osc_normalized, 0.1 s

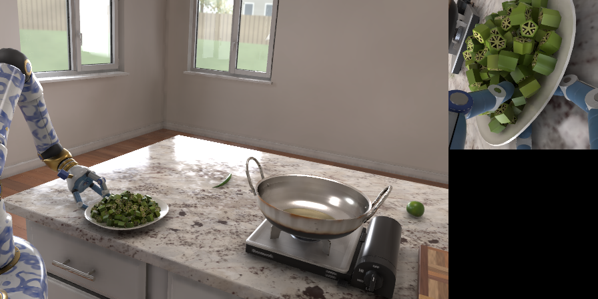R 303 -277 26, -66 -61 -44, 32 30 -90, 39, tips 0 -19 147, 27 17 147, -27 17 147. Camera -829 -222 535, 90 -33 -28, -33 -94 7

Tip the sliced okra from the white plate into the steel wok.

[0.000, 0.000, 0.000, 0.000, 0.000, 0.000, 0.28, 0.000, 0.000, 0.000, 0.000, 0.000, 0.000, 0.000, 0.000, 0.000]
